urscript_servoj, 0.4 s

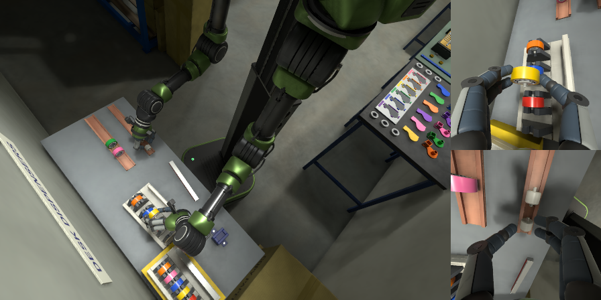R joints -26 -4 89 10 -46 164, 452 -23 902, 0 0 -100, -80 -61 0, 27, tips 0 -23 145, 12 21 147, -12 21 146. L joints 34 6 80 32 -110 -31, 501 308 964, 59 -52 -61, -80 -38 -46, 40, tips 0 29 145, 12 -28 146, -12 -29 147. Torso joints 828. Base. Camera 483 514 1916, -32 -34 -89, -90 39 17
servoj([-0.4548, -0.0709, 1.5541, 0.1759, -0.8007, 2.8681]) # right
rq_move(200) # right
set_thumb([0.000, -0.023, 0.145]) # right
set_index([0.012, 0.021, 0.147]) # right
set_middle([-0.012, 0.021, 0.146]) # right
servoj([0.5881, 0.0986, 1.3896, 0.5621, -1.9191, -0.5389]) # left
rq_move(174) # left
set_thumb([0.000, 0.029, 0.145]) # left
set_index([0.012, -0.028, 0.146]) # left
set_middle([-0.012, -0.029, 0.147]) # left
set_torso([0.828])
set_base([0.000, 0.000, 0.0000])

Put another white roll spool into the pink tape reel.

servoj([-0.4555, -0.0711, 1.5549, 0.1745, -0.8036, 2.8688]) # right
rq_move(201) # right
set_thumb([0.000, -0.023, 0.146]) # right
set_index([0.012, 0.021, 0.146]) # right
servoj([0.5967, 0.1310, 1.3085, 0.5448, -1.9029, -0.5634]) # left
rq_move(204) # left
set_thumb([0.000, 0.014, 0.141]) # left
set_index([0.012, -0.017, 0.144]) # left
set_middle([-0.012, -0.016, 0.143]) # left
set_base([0.000, 0.000, 0.0003])
